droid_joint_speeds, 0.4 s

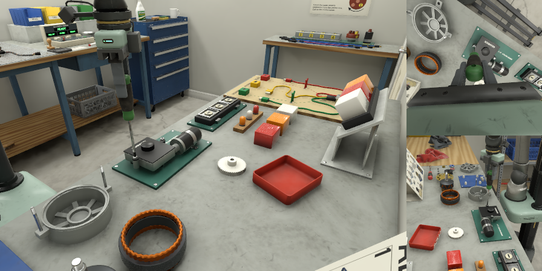R joints -41 5 7 89 0 86 11, 331 315 225, 0 0 -100, -59 80 0, 31. Torso joints 365. Base. Camera 784 -44 415, -50 72 -48, 82 57 0

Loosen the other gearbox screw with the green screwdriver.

[0.10, 0.00, 0.10, 0.01, -0.02, -0.01, -1.96, 0.80, 0.000, 0.000, 0.000, 0.000]
